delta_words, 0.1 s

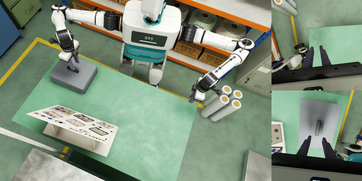R -298 998 619, 0 100 0, 39 0 92, 45. L 435 1039 431, 0 100 0, -31 0 -95, 24. Base. Camera 1171, 7 91 42, 100 -8 0

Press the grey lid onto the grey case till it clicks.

R right 12 up 6 near 4 tipaway 0 B500500500
